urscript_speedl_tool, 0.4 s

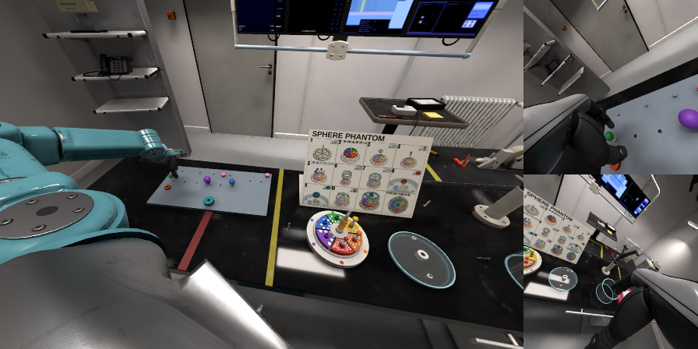R 474 144 -68, 0 100 0, 63 0 77, 96, tips 15 -12 123, 21 106 124, 4 106 125. L -358 477 552, 1 100 -1, 34 -1 -94, 23, tips 15 -21 125, 15 -73 126, 7 -44 74. Base. Head 39 42. Camera 571, 0 67 74, 100 0 0

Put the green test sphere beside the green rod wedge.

speedl(in_tool([0.000, 0.000, 0.000, 0.00, 0.00, 0.00]), a=5) # right
rq_move(0) # right
set_thumb([0.000, 0.000, 0.000]) # right
set_index([0.000, 0.000, 0.000]) # right
set_middle([0.000, 0.000, 0.000]) # right
speedl(in_tool([-0.111, -0.075, 0.009, 0.02, 0.01, -0.08]), a=5) # left
rq_move(195) # left
set_thumb([0.000, 0.000, 0.000]) # left
set_index([0.000, 0.000, 0.000]) # left
set_middle([0.000, 0.000, 0.000]) # left
set_base([0.000, 0.000, 0.000])
set_head([0.00, 0.00])
